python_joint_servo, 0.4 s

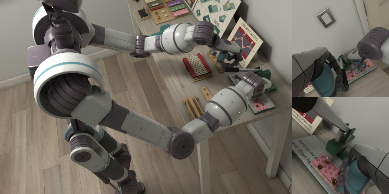R joints 47 13 -31 69 34 -60 3, 829 -60 23, -5 11 -99, 93 36 -1, 1, tips 24 42 134, 27 72 136, 9 54 84. L joints 52 18 -43 105 17 -96 46, 706 8 229, 0 -1 -100, -100 0 0, 0, tips 24 -48 133, 29 -65 135, 9 -55 85. Torso joints 558. Base. Camera 189 -1028 1293, 6 69 -72, 95 -26 -17
right.servo_j([0.826, 0.231, -0.546, 1.197, 0.588, -1.053, 0.060])
right.gripper.move(0.001)
right.move_thumb(0.024, 0.042, 0.134)
right.move_index(0.027, 0.072, 0.136)
right.move_middle(0.009, 0.054, 0.084)
left.servo_j([0.902, 0.318, -0.749, 1.838, 0.298, -1.674, 0.795])
left.gripper.move(0.000)
left.move_thumb(0.024, -0.048, 0.133)
left.move_index(0.029, -0.065, 0.135)
left.move_middle(0.009, -0.055, 0.085)
torso.move(0.558)
base.move(0.000, 0.000, 0.000)

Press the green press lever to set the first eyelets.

right.servo_j([0.820, 0.230, -0.544, 1.205, 0.570, -1.054, 0.082])
right.gripper.move(0.000)
right.move_thumb(0.024, 0.046, 0.132)
right.move_index(0.027, 0.069, 0.134)
left.servo_j([0.859, 0.327, -0.763, 1.850, 0.271, -1.645, 0.808])
left.move_thumb(0.025, -0.049, 0.133)
left.move_index(0.028, -0.063, 0.134)
